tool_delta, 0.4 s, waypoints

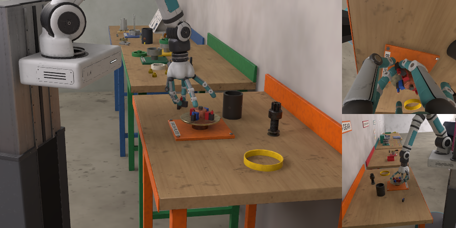R 47 502 1624, 7 100 -4, 85 -8 -53, 157, tips 0 -26 146, 13 -5 148, 68 94 130, -69 95 129, -10 -4 147. Base. Camera 595, 0 32 95, 100 -1 0

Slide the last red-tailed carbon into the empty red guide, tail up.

R492514516499499509501i490500495m501501499r500500500l511501494 B500500500
